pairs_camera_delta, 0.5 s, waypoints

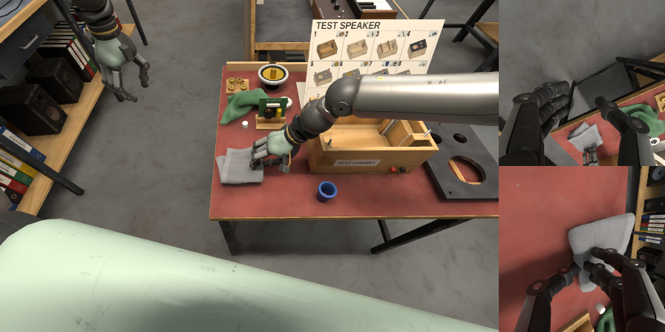R 39 -11 667, -49 43 75, -87 -30 -39, 3, tips 0 -12 144, 23 22 146, 0 9 147, -23 18 146. L -321 -221 614, -1 53 85, 56 -70 45, 40, tips 0 30 145, 23 -28 146, 0 -28 146, -23 -28 147. Base. Camera 1404, 0 -53 -85

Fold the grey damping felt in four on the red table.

R: position x=+9 y=+1 z=+1 rotation rx=+0.0 ry=+1.0 rz=-0.6 grip=-3 thumb thumb_x=+0 thumb_y=+3 thumb_z=-1 index index_x=+0 index_y=-3 index_z=+0 middle middle_x=+0 middle_y=-6 middle_z=-3 ring ring_x=+0 ring_y=-3 ring_z=+0 | L: grip=-1 thumb thumb_x=+0 thumb_y=+0 thumb_z=+0 index index_x=+0 index_y=+0 index_z=+0 middle middle_x=+0 middle_y=+0 middle_z=+0 ring ring_x=+0 ring_y=+0 ring_z=+0 | base forward=+0 left=+0 turn_left=+0.0
